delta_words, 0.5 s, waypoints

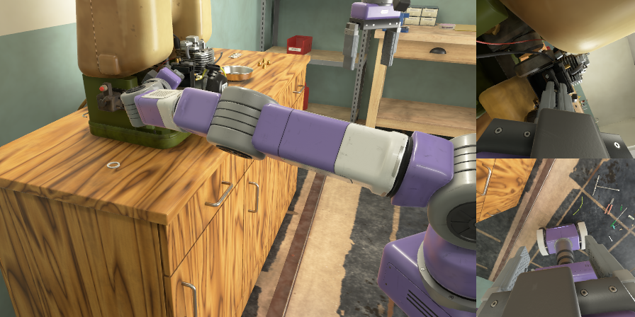R 291 201 894, 0 100 0, 92 0 39, 94. L -156 271 1004, 17 0 99, 58 -81 -10, 8. Camera 1315, 0 44 90, 100 -1 0

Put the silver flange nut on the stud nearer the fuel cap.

R right 0 L right 8 up 4 near 1 tipaway 11 tipleft 62 close 8
